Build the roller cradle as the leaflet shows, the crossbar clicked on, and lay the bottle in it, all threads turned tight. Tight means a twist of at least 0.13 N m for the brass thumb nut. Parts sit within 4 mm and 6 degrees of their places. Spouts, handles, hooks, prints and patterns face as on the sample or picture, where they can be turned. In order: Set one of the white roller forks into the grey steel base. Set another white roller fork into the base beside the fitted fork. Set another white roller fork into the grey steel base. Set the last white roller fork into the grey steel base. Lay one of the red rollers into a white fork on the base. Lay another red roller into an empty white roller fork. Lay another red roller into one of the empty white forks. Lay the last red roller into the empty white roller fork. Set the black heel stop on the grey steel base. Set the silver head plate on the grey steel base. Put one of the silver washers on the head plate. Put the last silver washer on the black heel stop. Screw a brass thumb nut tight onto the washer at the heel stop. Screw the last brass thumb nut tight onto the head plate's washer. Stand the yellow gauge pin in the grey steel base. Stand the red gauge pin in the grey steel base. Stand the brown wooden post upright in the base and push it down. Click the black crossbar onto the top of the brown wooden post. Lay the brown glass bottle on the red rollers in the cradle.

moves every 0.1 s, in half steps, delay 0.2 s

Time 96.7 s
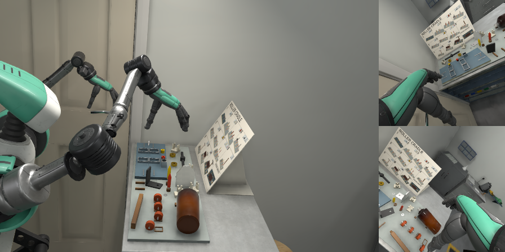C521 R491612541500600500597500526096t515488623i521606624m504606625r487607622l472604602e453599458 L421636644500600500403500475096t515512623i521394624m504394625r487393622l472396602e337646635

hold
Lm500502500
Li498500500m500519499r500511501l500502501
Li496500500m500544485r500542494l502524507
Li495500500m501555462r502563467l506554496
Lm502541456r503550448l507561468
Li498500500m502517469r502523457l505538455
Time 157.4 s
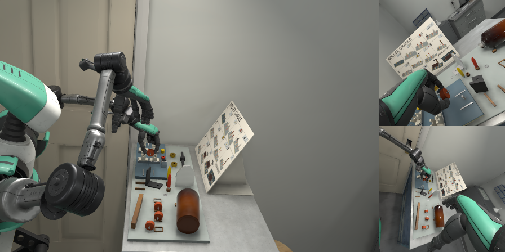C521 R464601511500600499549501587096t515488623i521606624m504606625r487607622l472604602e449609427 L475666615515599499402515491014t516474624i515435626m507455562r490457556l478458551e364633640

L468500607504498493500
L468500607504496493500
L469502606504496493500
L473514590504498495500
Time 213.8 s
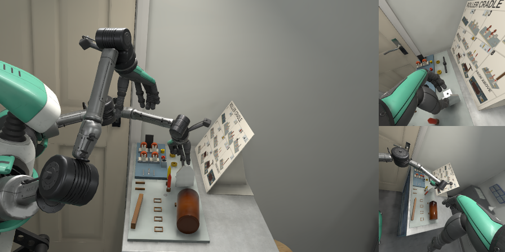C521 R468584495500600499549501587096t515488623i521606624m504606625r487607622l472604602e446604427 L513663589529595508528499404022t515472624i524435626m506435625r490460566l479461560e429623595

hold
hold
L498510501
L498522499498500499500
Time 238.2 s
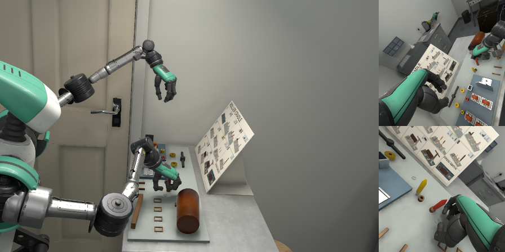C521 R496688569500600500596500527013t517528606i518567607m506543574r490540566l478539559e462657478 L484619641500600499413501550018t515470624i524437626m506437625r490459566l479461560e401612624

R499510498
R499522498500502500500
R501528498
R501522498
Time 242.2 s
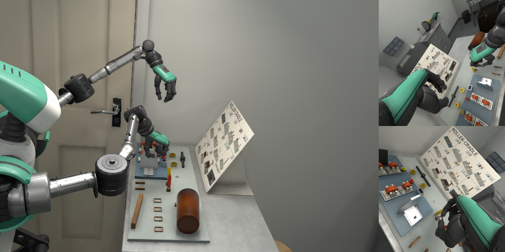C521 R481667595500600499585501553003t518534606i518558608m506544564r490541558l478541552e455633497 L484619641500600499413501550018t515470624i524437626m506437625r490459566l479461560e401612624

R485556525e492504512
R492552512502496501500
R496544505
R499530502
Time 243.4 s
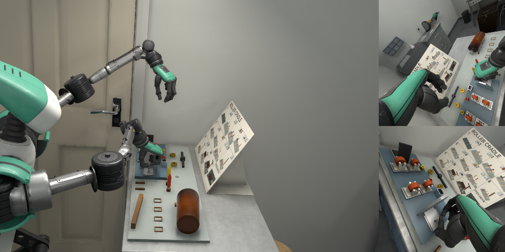C521 R477682601499600500581501559003t518534606i518558608m506544564r490541558l478541552e454636501 L484619641500600499413501550018t515470624i524437626m506437625r490459566l479461560e401612624

R499512498
R501516498
R500520500
R500520500
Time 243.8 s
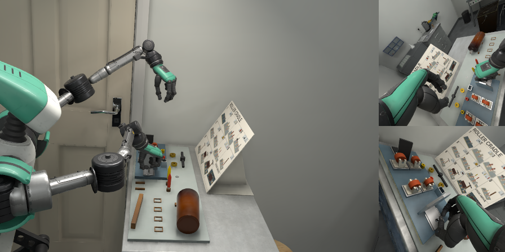C521 R477685601500600499581500559003t518534606i518558608m506544564r490541558l478541552e454637501 L484619641500600499413501550018t515470624i524437626m506437625r490459566l479461560e401612624

R500516500
R500508500
hold
hold
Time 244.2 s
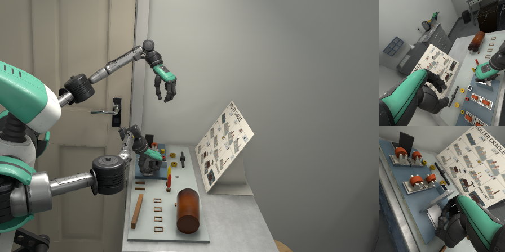C521 R477688601500600499581500559003t518534606i518558608m506544564r490541558l478541552e454639501 L484619641500600499413501550018t515470624i524437626m506437625r490459566l479461560e401612624

Rt499503499i500497499r500501500
Rt500501500i500499500
Rt500499500i500501500r500499500
Rt501498500i500502500r500499500
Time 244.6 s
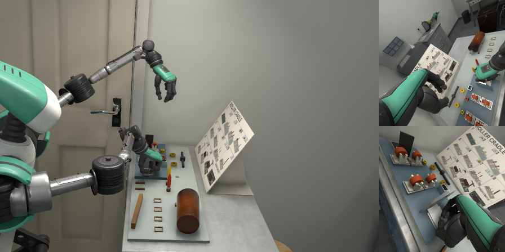C521 R477688601500600500581500559003t517534606i518558608m506544564r490542558l478541552e454639501 L484619641500600499413501550018t515470624i524437626m506437625r490459566l479461560e401612624

Rt501497500i500503500
Rt500495500i499506500m500499504r500500502l500500502
Rm500500506r500498503l500499503
Ri499504500m500500506r500499506
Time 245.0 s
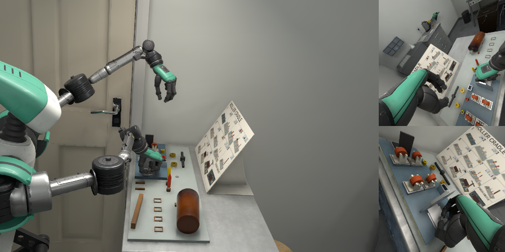C521 R477688601500600499581500559008t518531606i518562608m506544565r491541558l478541552e454639501 L484619641500600499413501550018t515470624i524437626m506437625r490459566l479461560e401612624

Rm500500506l501498503
Rl501499503
Rr500500502l501499503
Rm500500501l500500502
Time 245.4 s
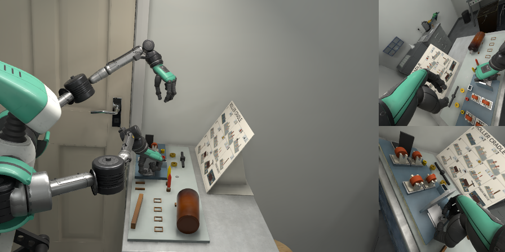C521 R477688601500600499581500559012t518528606i517566608m506544573r491540564l479539556e454639501 L484619641500600499413501550018t515470624i524437626m506437625r490459566l479461560e401612624

Rm500500501r500500502l500500502
hold
Lt500504501i500494501m500503498
Lt499517503i498480503m499514485
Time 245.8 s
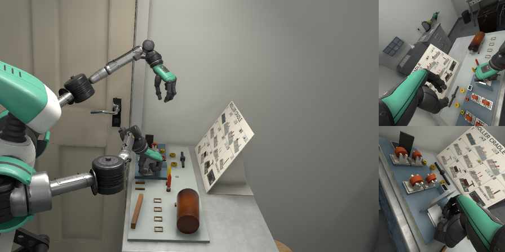C521 R477688601500600499581500559012t518528606i517566608m506543574r491540566l479539559e454639501 L484619641500600499413501550018t515470624i524437626m506437625r490459566l479461560e401612624

Lt500532501i496467500m499520467
Lt500536498i493466497m500513461
Lt501526496i494478495m501504467
Li496490497
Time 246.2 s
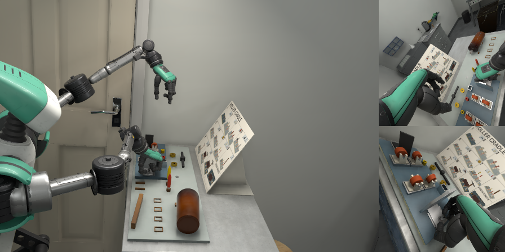C521 R477688601500600499581500559012t518528606i517566608m506543574r491540566l479539559e454639501 L484619641500600499413501550053t515499626i520405627m505457593r490459566l479461560e401612624

Li498497499m501500492
hold
Lt500499501i500502501
R498492499 L503504497t500488502i500512502
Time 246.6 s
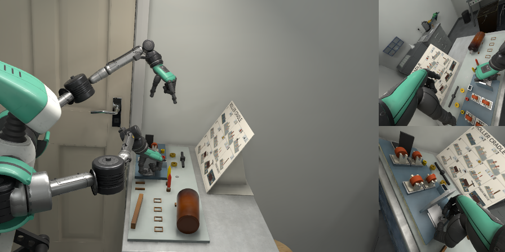C521 R477688601500600499581500559012t518528606i517566608m506543574r491540566l479539559e454639501 L484619641500600499413501550072t515512623i515394624m507456575r490459566l479461560e401612624

R498480499 L505514491500502500500t500485501i500516500
R499454498 L511532482500506500500t500486498i500513497
R499428496e499462498 L518550474500510500500t500490492i500510490
R485420477500492500500e511456474 L527568464500514500500t500489485i500511484
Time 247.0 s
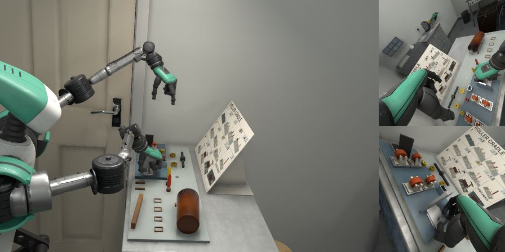C521 R477684601500600500581500558012t518528606i517566608m506543574r491540566l479539559e454637501 L485622639500600499414501551049t515497624i515411624m507456574r490459566l479461560e400615625

R464428451500484500500 L531584457500518500500t501490485i501511486
R448448424500476500500 L534592451500520500500t501489489i501510492
R438468408499470502500 L535594449498518499500t501488495i501510498
R435478403499468502500e537494402 L537592450498518499500t501492499i501505500
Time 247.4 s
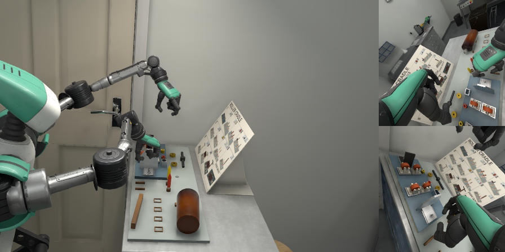C521 R471670592501600500575499566012t518528606i517566608m506543574r491540566l479539559e458630490 L491639631500600500421500561028t516484608i516425608m507456574r490459566l479461560e400622628

R433484405498468501500e528496406 L534592451500518500500t500497500i501505500e518532497
R435486412498470501500e518498418 L534592451500518500500e521530493
R443488422498474501500 L535590449501520498500i500502500e526530488
R458492441499480502500 L535594449500520500500t501498500
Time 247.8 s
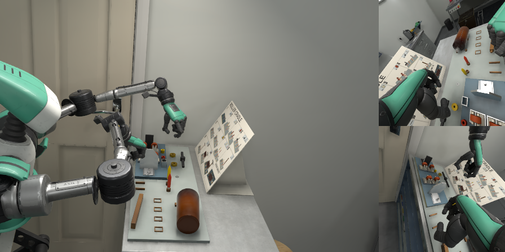C521 R457666573501600500558499581012t518528606i517566608m506543574r491540566l479539559e464629471 L498658620500600499429500571017t517476607i518432608m507456574r490459566l479461560e404630627

R473494462499486502500 L534590451500518500500t501497500
R485498479 L530588458500516500500t500499499i500503499
R492500492498498501500 L521580470501512498500t500494498i501507498m500500497r500500497l500500498
R498500499 L513562483499506498500t500498499i500502499m499500500r499500500l501500500
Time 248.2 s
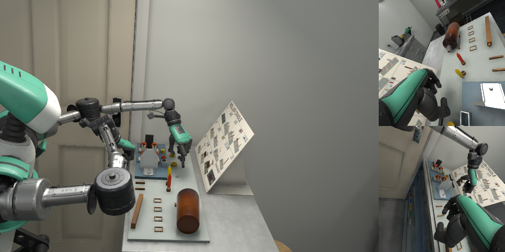C521 R450664564501600500550499587012t518528606i517566608m506543574r491540566l479539559e465629462 L505677610499600499440500580015t517474606i517433607m507456574r490459566l479461560e412638623

L504542493t500500501i500497501r500500501l500500501
L501522498500500500500t500502501l500500501
L498508499
hold
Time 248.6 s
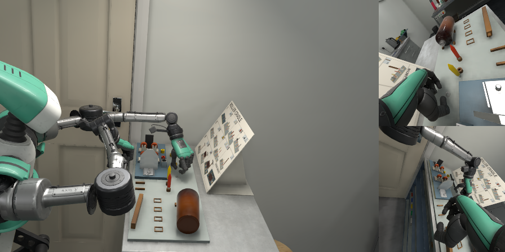C521 R450664564500600500550500587012t518528606i517566608m506543574r491540566l479539559e465629463 L507687608500600499442501581013t517473606i518434607m506456574r490460566l479461560e413642622

hold
hold
L501512498
L501524498498502499500e501504498
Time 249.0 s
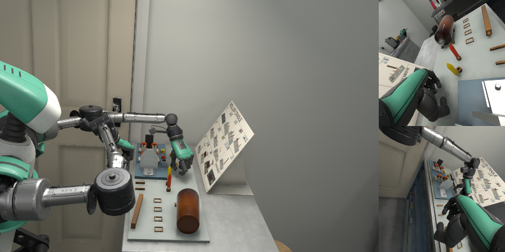C521 R450664564500600499550500587012t518528606i517566608m506543574r491540566l479539559e465629463 L507688607500600499442501581014t517473606i518433608m506456574r490460566l479461560e413642622

L501530498
L500522500
L500514500
L500504500
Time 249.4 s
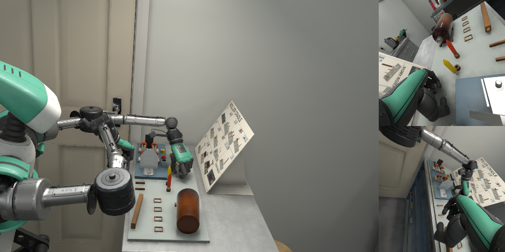C521 R450664564500600499550500587012t518528606i517566608m506543574r491540566l479539559e465629463 L507693607500600498443501582014t517473606i518433608m506456574r490459566l479461560e413644621

Li499500500
hold
Lt500497500i500502500
Lt500495500i500504501
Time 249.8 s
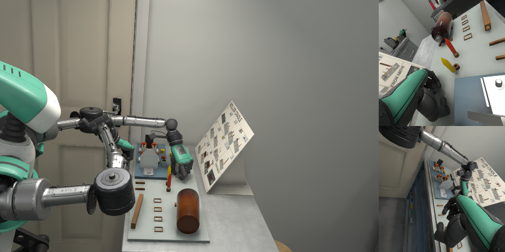C521 R450664564500600500550500587012t518528606i517566608m506543574r491540566l479539559e465629463 L507693607500600498443502582014t517473606i517433607m506456574r490460566l479461560e413644621

hold
Li500504500
Lt500498500i500505500
hold
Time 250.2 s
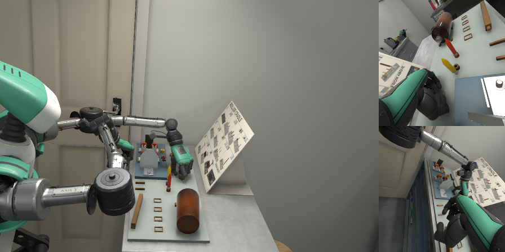C521 R450664564500600500550500587012t518528606i517566608m506543574r491540566l479539559e465629463 L507693607500600498443502582008t517469606i518436608m506457574r490459566l479461560e414644621

Lt500498500i500505500
Lt500498500i500505500
Lt500498500
Lt500498500i500505500
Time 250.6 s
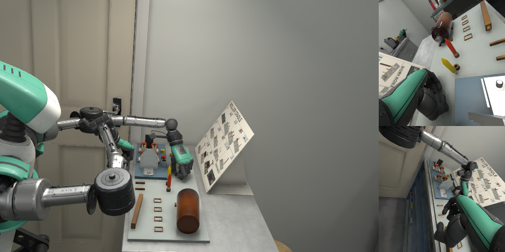C521 R450664564500600500550500587012t518528606i517566608m506543574r491540566l479539559e465629463 L507693607500600498443502582003t517466606i518439608m506457574r490460566l479461560e414644621

Lt500498500
Lt500501500i500501500
Lt501500499i501502499m500500499r500500499
Lt501498498i501504498m501500497r500500497l501500497
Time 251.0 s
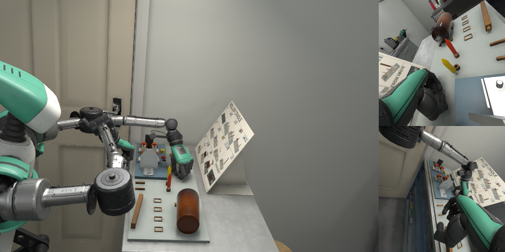C521 R450664564500600500550500587012t518528606i517566608m506543574r491540566l479539559e465629463 L507693607500600498443502582001t517465607i518441608m506457574r490460566l479461560e414644621

Lt501497498i501505498
Lm500500497r500500497
Lm500500497r500500497l500500497
Lm500500497
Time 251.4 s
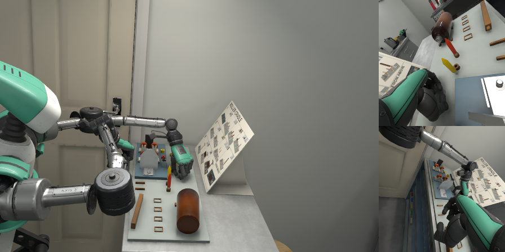C521 R450664564500600500550500587012t518528606i517566608m506543574r491540566l479539559e465629463 L507693607500600498443502582002t518466606i519441608m507457571r491460563l479461557e413644621

Lm500500497r499500497
L498502501m500500497r499500497l500499498
L498490501
L499474502m500499498r500499498
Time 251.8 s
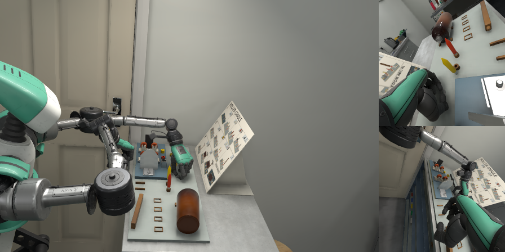C521 R450664564500600500550500587012t518528606i517566608m506543574r491540566l479539559e465629463 L507693607500600498443502582002t518466606i519442608m506456567r490460560l479461554e413644621

L499446504501498498500m500499498l500499499
L494424507500494500500
L486412521500484500500
L480416534500474500500r500499499
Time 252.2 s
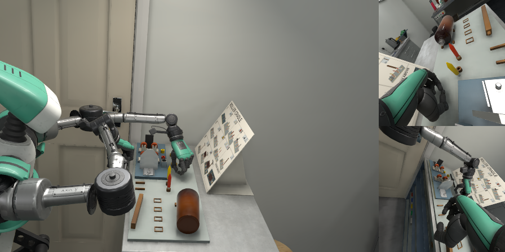C521 R450664564500600500550500587012t518528606i517566608m506543574r491540566l479539559e465629463 L506683608500600498441502581002t518466606i519442608m506455565r490459558l478459552e412640622

L473438545500466500500e452468532
L470462550500462500500
L469480554500460500500
L469490552500460500500
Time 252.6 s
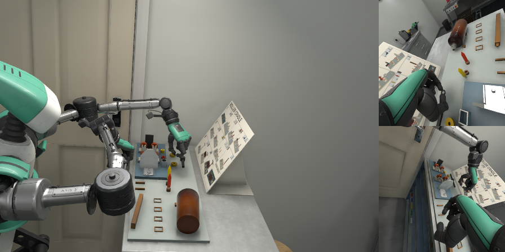C521 R450664564500600500550500587012t518528606i517566608m506543574r491540566l479539559e465629463 L502670617501600499424501565002t518466606i519442608m506455564r490458557l478459552e403634629

L469496552500462500500
L467498551500462500500
L469498552500460500500
L469498552500460500500
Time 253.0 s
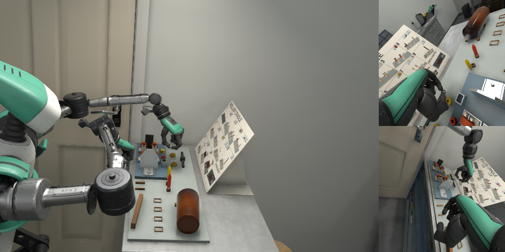C521 R450664564500600500550500587012t518528606i517566608m506543574r491540566l479539559e465629463 L495669628501600499409501542002t518466606i519442608m506455564r490458557l478459552e392634635

L470498550500462500500
L469500552500462500500
L469500552502462501500e462494508
L469498552502460501500
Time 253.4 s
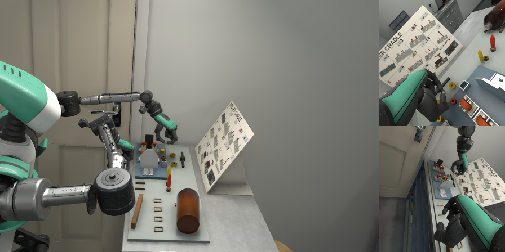C521 R450664564500600500550500587012t518528606i517566608m506543574r491540566l479539559e465629463 L489669639501600499401501514002t518466606i519442608m506455564r490458557l478459552e383634638

L470496550501460498500
L467500551501460498500
L469500552500462500500
L469500552500462500500
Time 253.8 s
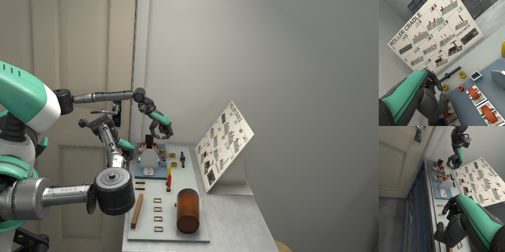C521 R450664564500600500550500587012t518528606i517566608m506543574r491540566l479539559e465629463 L483669650502600500401502485002t518466606i519442608m506455564r490458557l478459552e376634639

L469498552500462500500
L467498551502460501500
L470500550502460501500
L470504550500462500500
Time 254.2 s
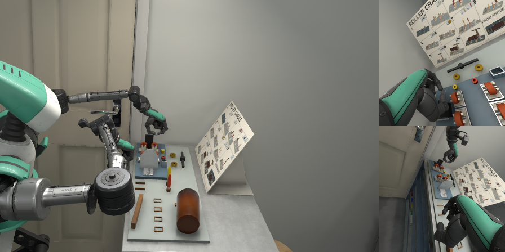C521 R450664564500600500550500587012t518528606i517566608m506543574r491540566l479539559e465629463 L477669661502600500409502458002t518466606i519442608m506455564r490458557l478459552e371635640

L469514552500462500500
L470526548500464500500
L477540537502472501500
L485548525502482501500
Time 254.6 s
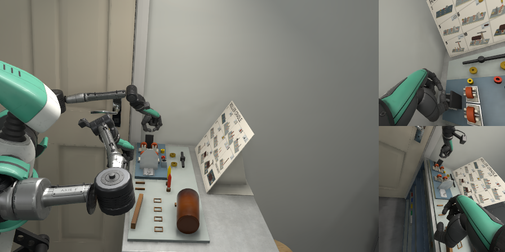C521 R450664564500600500550500587012t518528606i517566608m506543574r491540566l479539559e465629463 L471672672502600500424502435002t518466606i519442608m506455564r490458557l478459552e369636640

L493544511500490500500
L497532503
L500516500
L501506498
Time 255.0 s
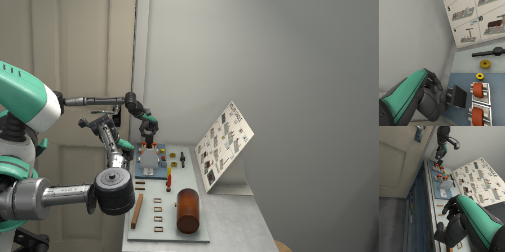C521 R450664564500600499550500587012t518528606i517566608m506543574r491540566l479539559e465629463 L469680675502600501431502428002t518466606i519442608m506455564r490458557l478459552e368638640

hold
hold
hold
L500504500
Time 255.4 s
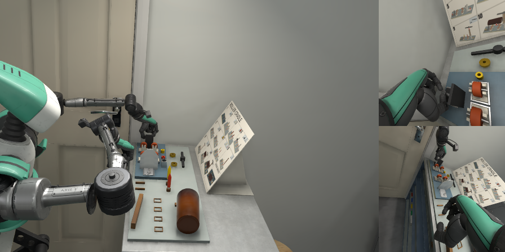C521 R450664564500600500550500587012t518528606i517566608m506543574r491540566l479539559e465629463 L469681675502600501431502428002t518466606i519442608m506455564r490458557l478459552e368638640

L499510498499500502500
L499512498
L501512498
L500516500
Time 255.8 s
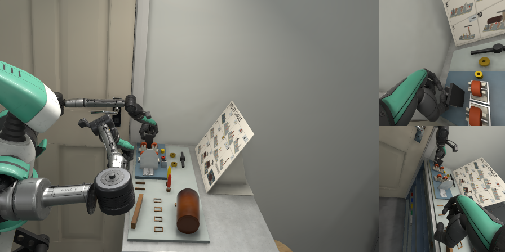C521 R450664564500600499550500587012t518528606i517566608m506543574r491540566l479539559e465629463 L469683675501600500431501428002t518466606i519442608m506455564r490458557l478459552e368638640

L500520500e500498500
L500520500e500498500
L500514500e500500500
Le500502500
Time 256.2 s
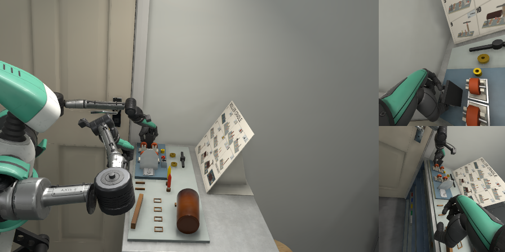C521 R450664565500600499550500587012t518528606i517566608m506543574r491540566l479539559e465629463 L469687675501600500431501428002t518466606i519442608m506455564r490458557l478459552e368638640

L501502498
hold
hold
hold
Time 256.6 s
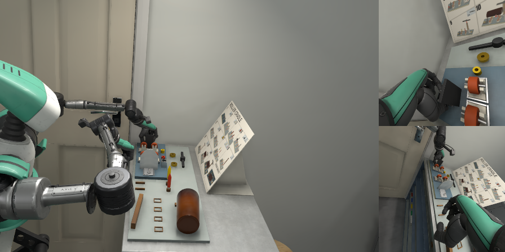C521 R450664564500600499550500587012t518528606i517566608m506543574r491540566l479539559e465629462 L469688675501600500431501428002t518466606i519442608m506455564r490458557l478459552e368638640

Lt499496499
hold
L501498498
Lt500497498i500503498
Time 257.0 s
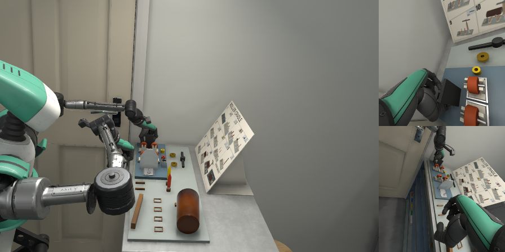C521 R450664564500600499550500587012t518528606i517566608m506543574r491540566l479539559e465629462 L469688675501600500431501428002t517466606i519442608m506455564r490458557l478459552e368638640

Lt500498499m500500501r500500501l501500501
Lm500500502r500500502
Lm500501503l501501502
Li500502499m500500502l500500501
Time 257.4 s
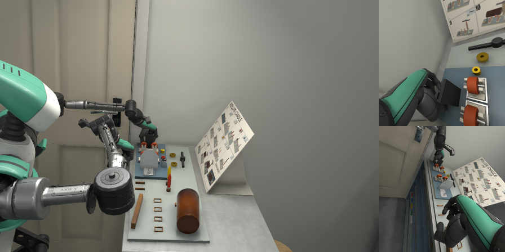C521 R450664564500600499550500587012t518528606i517566608m506543574r491540566l479539559e465629462 L469688675501600500431501428002t517466606i518442608m506456565r490458558l479459553e368638640

Lt500499500i500501500m500500499r500500499l500500499
Lt500501500i500499500
Lt500502500i500498500
Lt500503500i500497500
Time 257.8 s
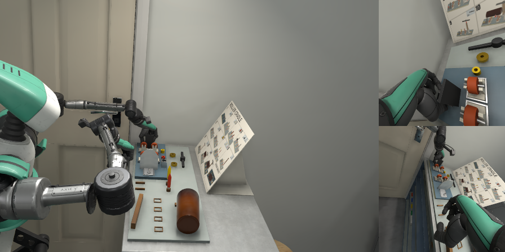C521 R450664564500600499550500587012t518528606i517566608m506543574r491540566l479539559e465629462 L469688675501600500431501428002t517466607i518442608m507456566r490458558l478459553e368638640

Lt500506501i499493500m500500503r500500502l500500502
Lt500504500m500500506r500501505l500500503
Lm500500506r500500504l500501503
Lt501500499m500500505r500500503
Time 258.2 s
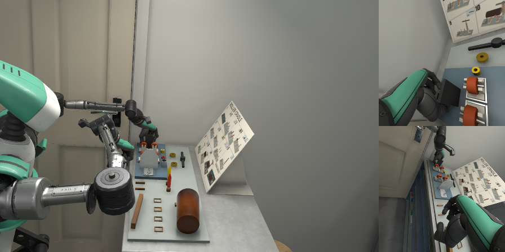C521 R450664564500600499550500587012t518528606i517566608m506543574r491540566l479539559e465629462 L469688675501600500430501428011t517471607i518436608m507456568r490459560l478459554e368638640

Lt501500500r500500502l500500502
Lm500500502l500500502
Lr500500502
Ll500500502
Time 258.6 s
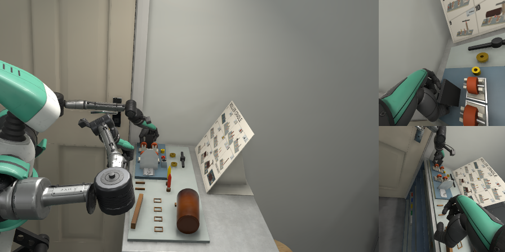C521 R450664564500600500550500587012t518528606i517566608m506543574r491540566l479539559e465629462 L469688675501600500431501428011t517471606i517434608m507456573r490459564l478460557e368638640

Lr500501501
Lm500500501r500501501l501500501
L500494500l501501501
L500486500
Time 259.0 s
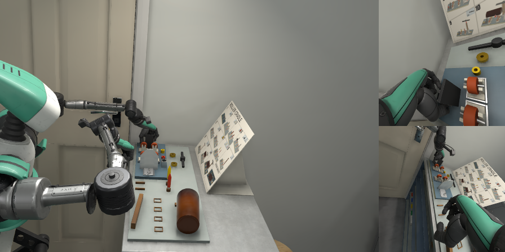C521 R450664564500600500550500587012t518528606i517566608m506543574r491540566l479539559e465629462 L469688675501600500431501428011t517472607i517434608m507456574r490460565l478460559e368638640

L500472500
L500458500
L500454500
L501464498
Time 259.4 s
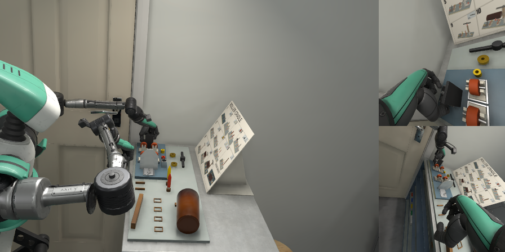C521 R450664564500600499550500587012t518528606i517566608m506543574r491540566l479539559e465629462 L469683675501600500431501428011t517472607i517434608m507456574r490460566l479461560e368638640

L501478498
hold
hold
hold
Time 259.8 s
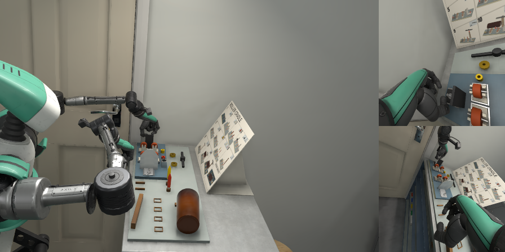C521 R450664564500600500550500587012t518528606i517566608m506543574r491540566l479539559e465629462 L469678674501600500430501428011t517472607i517434608m507456574r490460566l479461560e369637640

hold
hold
L499500502
hold
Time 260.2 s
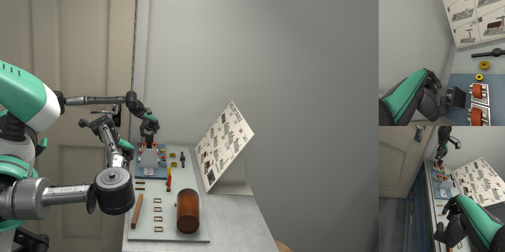C521 R450664564500600500550500587012t518528606i517566608m506543574r491540566l479539559e465629462 L469678675501600500430501428011t517472607i517434608m507456574r490460566l479461560e369637640

hold
L498500499
hold
hold
